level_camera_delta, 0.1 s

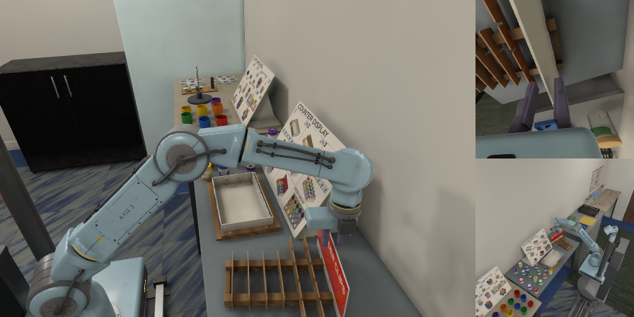R 209 541 511, 0 100 -1, 100 0 0, 24. Base. Camera 694, -2 52 85, 100 4 0

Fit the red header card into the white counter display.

R497508500 B500500500
